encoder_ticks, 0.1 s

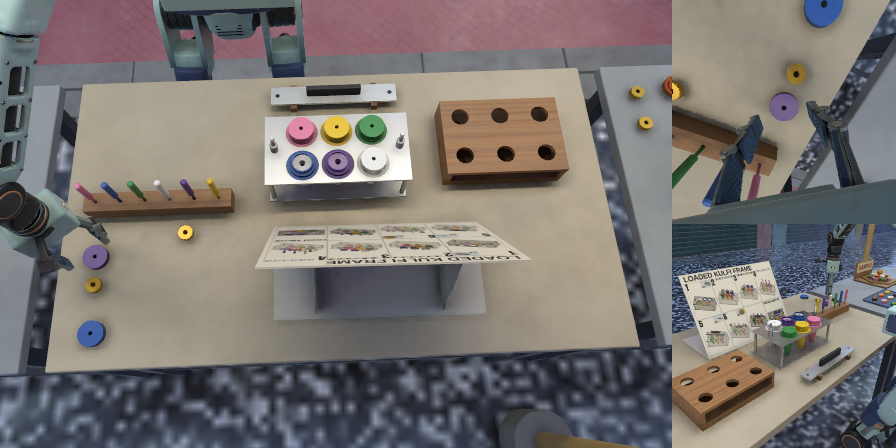R joints 21 56 -7 75 9 49 -69, 573 -262 66, 0 0 -100, 61 -79 0, 69. Torso joints 405. Base. Camera 866 207 1022, -32 2 -95, 5 100 1
2291,2690,1963,2904,2146,2604,1266,69,405,0,0,2048

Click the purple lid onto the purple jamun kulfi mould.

2290,2692,1963,2904,2146,2602,1269,69,405,0,0,2048
